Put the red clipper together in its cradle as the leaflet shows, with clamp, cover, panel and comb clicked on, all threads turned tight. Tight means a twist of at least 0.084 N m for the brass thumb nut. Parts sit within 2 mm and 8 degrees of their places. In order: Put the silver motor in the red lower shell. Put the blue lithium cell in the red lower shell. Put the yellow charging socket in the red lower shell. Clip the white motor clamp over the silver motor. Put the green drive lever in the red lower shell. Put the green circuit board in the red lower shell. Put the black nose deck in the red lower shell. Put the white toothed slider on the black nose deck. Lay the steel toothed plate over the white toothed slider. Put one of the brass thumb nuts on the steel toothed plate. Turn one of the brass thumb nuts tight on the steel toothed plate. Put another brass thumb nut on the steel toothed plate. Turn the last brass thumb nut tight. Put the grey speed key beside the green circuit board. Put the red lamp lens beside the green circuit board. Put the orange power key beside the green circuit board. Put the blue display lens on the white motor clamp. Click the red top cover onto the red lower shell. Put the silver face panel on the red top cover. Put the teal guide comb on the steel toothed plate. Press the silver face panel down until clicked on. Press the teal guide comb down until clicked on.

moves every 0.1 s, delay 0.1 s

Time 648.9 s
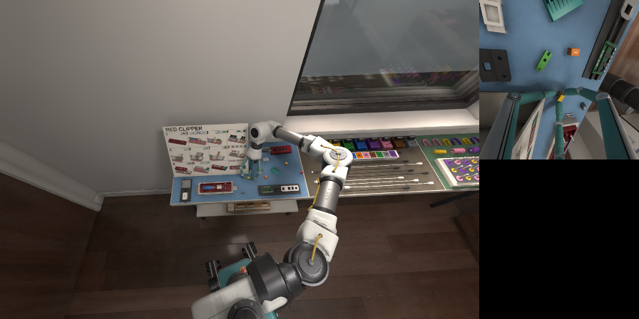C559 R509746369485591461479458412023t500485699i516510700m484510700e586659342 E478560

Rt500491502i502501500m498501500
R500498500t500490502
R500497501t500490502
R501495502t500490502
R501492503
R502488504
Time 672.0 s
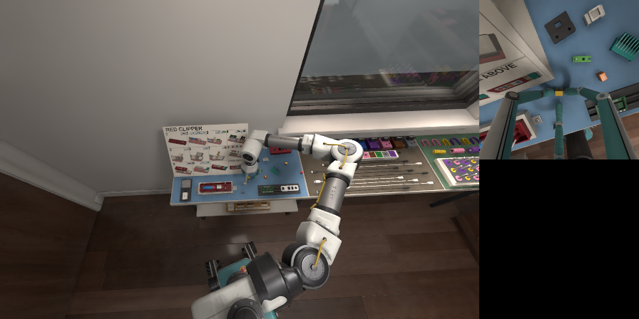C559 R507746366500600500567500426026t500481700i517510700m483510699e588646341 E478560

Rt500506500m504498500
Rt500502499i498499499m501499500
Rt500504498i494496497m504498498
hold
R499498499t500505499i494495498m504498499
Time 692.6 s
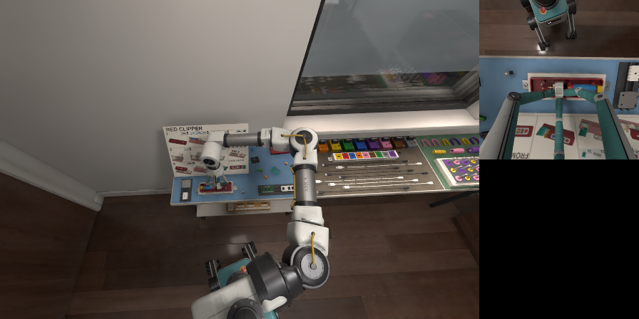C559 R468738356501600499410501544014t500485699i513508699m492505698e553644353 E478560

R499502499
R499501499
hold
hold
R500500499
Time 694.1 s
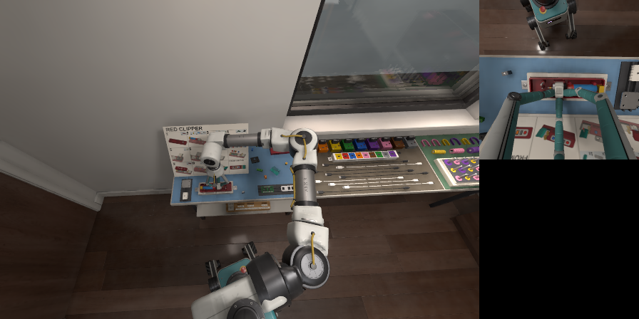C559 R468739356501600499410501544014t500485699i513508699m492505698e553645353 E478560

hold
hold
R500498499501501500500
R500499498502501500500
hold
R499501499
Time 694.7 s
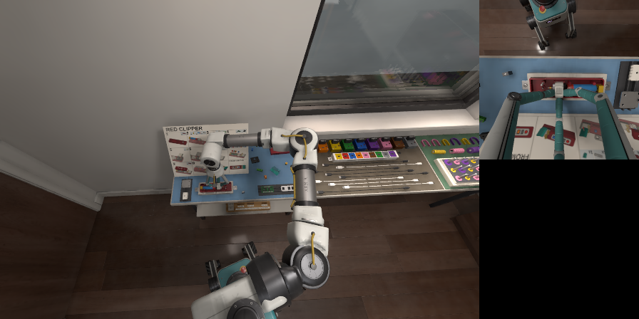C559 R468739356501600500411500545014t500485699i513508699m492505698e553644353 E478560

R499501499
R500502499
hold
hold
hold
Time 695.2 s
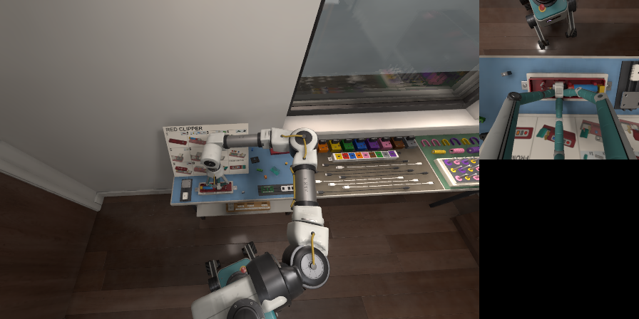C559 R468740356501600501411500545014t500485699i513508699m492505698e553645353 E478560

Rt500503499i498496499
Rt500501500i499499500
Rt500499500i501500500m499500500
Rt500498500i501501500m499501500
Rt500498500i502501500m498501500
Rt500498500i502501500m497502500
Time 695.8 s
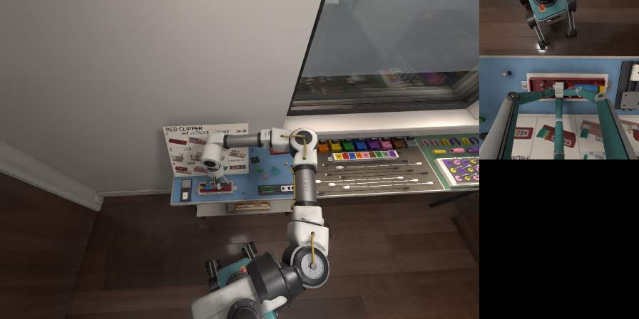C559 R468740356501600501411500545017t500483699i514509699m491505698e553645353 E478560

Rt500497500i503501500m497502500
Rt500498500m495503500
Rm495503501
hold
Rt500498500i502501500m496502501
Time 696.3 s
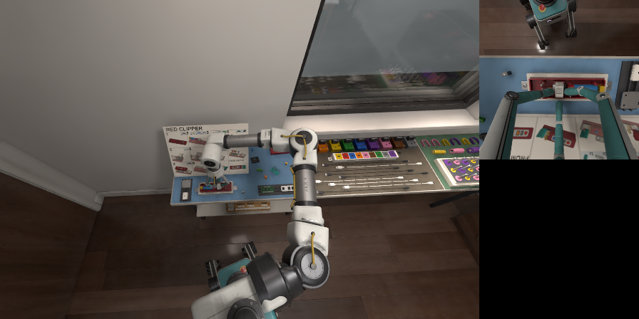C559 R468740356501600501411500545025t500480699i517510699m485509699e553645353 E478560

R499497499m497502500
R499496499t500498500
R499492498m498501500
R499489498
R499485498
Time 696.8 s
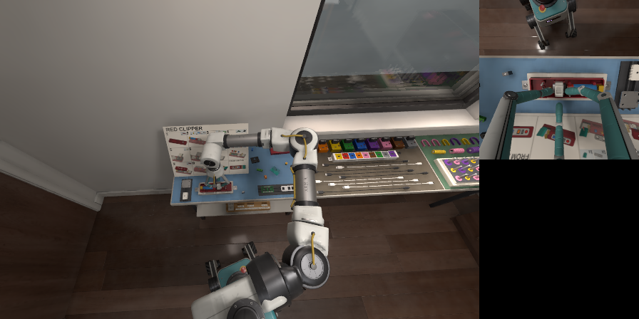C559 R468738356501600501411500545031t500478700i519511699m481511699e553644353 E478560

R500484499
R500487499
hold
hold
hold
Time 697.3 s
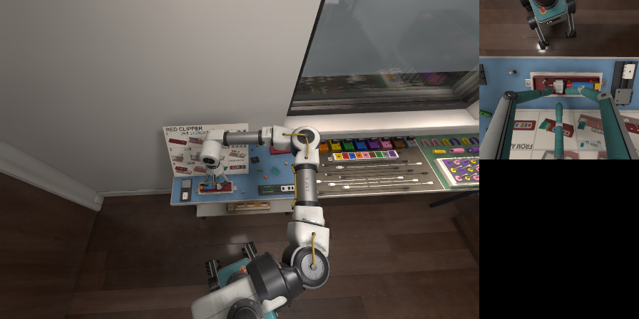C559 R468734356501600501411500545031t500478700i519511699m481511699e554642353 E478560

R499499497t500503500i498499500m502499500
R500500494t500508500i493496500m507496500
R500500493t500512500i490494500m510494500e501499500
R500501493t500502500i495497500m505497500e501499500
R500501494t500511496i486492495m513492495e501500500
R499501494t500503500i498499500m501499500e502502500
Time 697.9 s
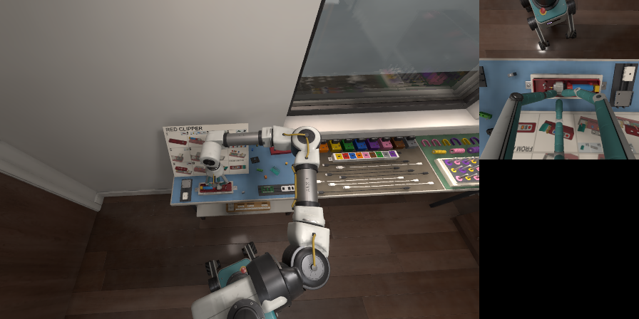C559 R468733354501600501411500545012t500487699i511506699m490506699e554641352 E478560

R500502495t500507498i492496497m507496497e501503500
R500503496t500518492i477487488m523487488e502503500
R500504497499500501500t500501500i499500500m501500500e501504500
R500505498t500503500i495497499m504498500
R500506499t500499501i499500500m500500501
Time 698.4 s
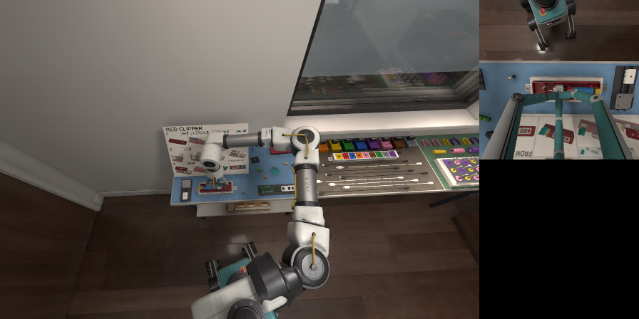C559 R468735353500600500411500545000t500495697i504502697m495502696e554642353 E478560

R499506499500500500500t500498502i503502502m498502502
R499506499
R499506498
R500507498t500499500
R500509499
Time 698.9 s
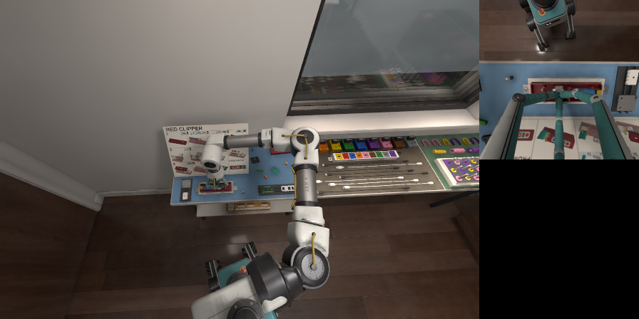C559 R468737353500600500411500545003t500492699i507504699m493504699e554643353 E478560

R500512499
R500514499t500498501i502500501m498501501
R500516499
R500517499t500501500i499498500m502498499
Rt500505499i493495498m508495497
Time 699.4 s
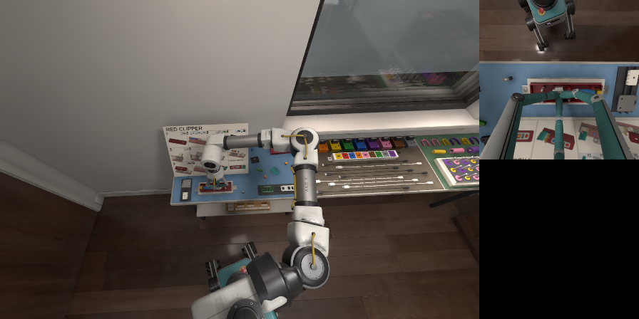C559 R467738354500600500411500545003t500492698i506504698m494504699e553644354 E478560

Rt500511496i486491494m515491493
Rt500518494i477486490m523487489
Rt500518493i476485488m526486486
Rt500520492i473483486m529484484
hold
R501507500500505499500t500517494i476485489m526486486
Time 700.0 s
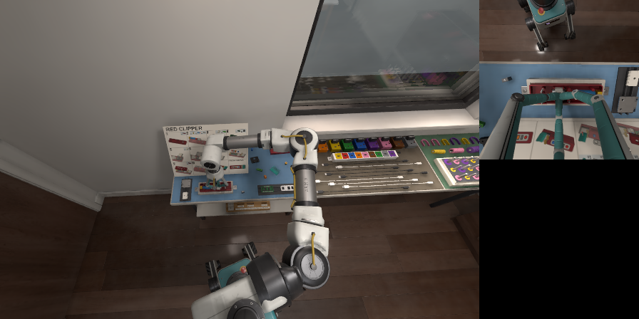C559 R467739354499600500411500545000t500496695i503503695m496502698e553644354 E478560

R501493500500512499500t500508498i488491496m514493493
R503483501500526500500t500497503i502499502m499501500
R506477502501541501500t500493503i507503503m495504501e515485496
R511477503501553502500
R516482505500558502500t500496501
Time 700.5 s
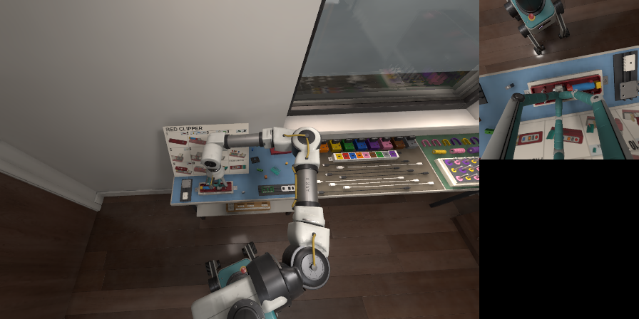C559 R469735353500600500425500566002t500493698i506504698m494503698e556642352 E478560

R520489509499560502500m498501501
R523493511499561502500e528495493
R525496512499561502500
R527498512498561502500
R528499513498561502500
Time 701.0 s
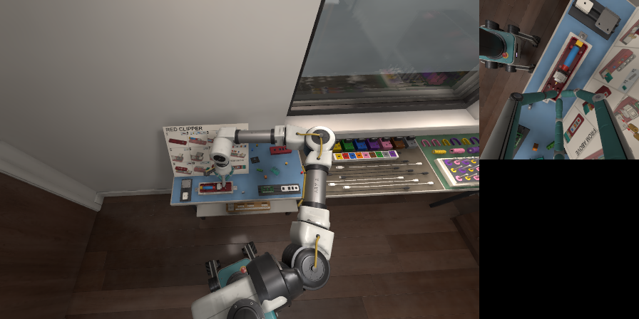C559 R478730358496600501513499599011t500489699i510506699m490506700e569638349 E478560

R529499513498561502500e528500490
R528499513498561502500e529500489
R528499513497561502500e527501489
R528500513497561502500e526503489
R528499513497561502500e526502488
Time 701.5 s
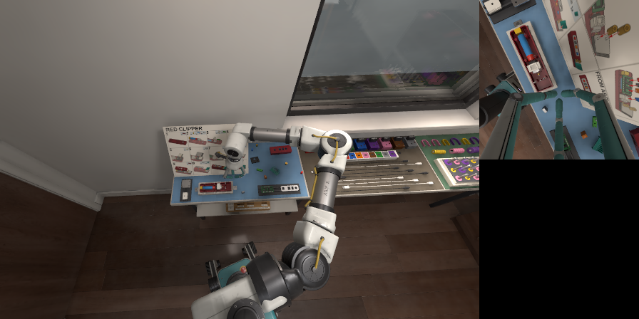C559 R490730364494600502586504551011t500489699i510506699m490506700e580639344 E478560

R527498513497560502500e527503487
R528499513496560503500e526502487
R528500513496561503500e524504487
R528499513495561503500e525504486
R528498513495561503500
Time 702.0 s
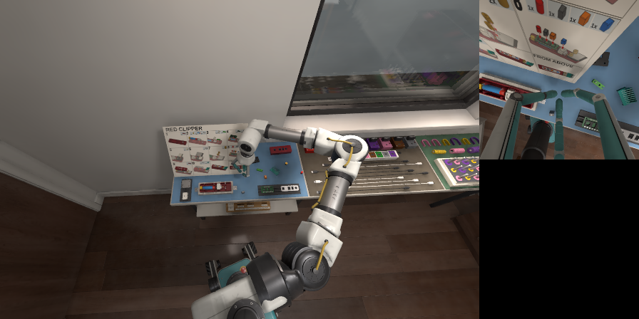C559 R502730370492600502593509463011t500489699i510506699m490506700e591639338 E478560

R528499513495560503500
R528499513495560502500
R528499513495560502500
R526500512494560503500e518504488
R524502512494561503500e516503488
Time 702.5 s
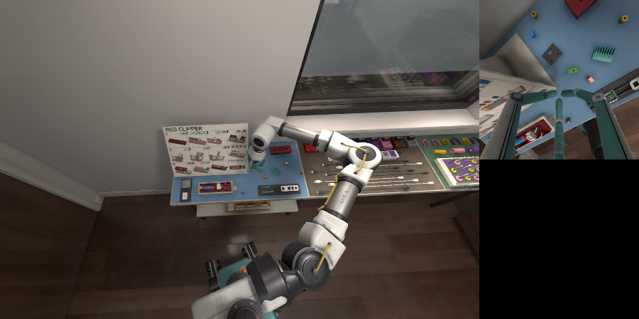C559 R514730376489599503528506404011t500489699i510506699m490506700e600642332 E478560

R521505510494561503500e513504489
R518509509493560503500e511504492
R512516507494555503500
R504525504495547503500
R499526501496534502500
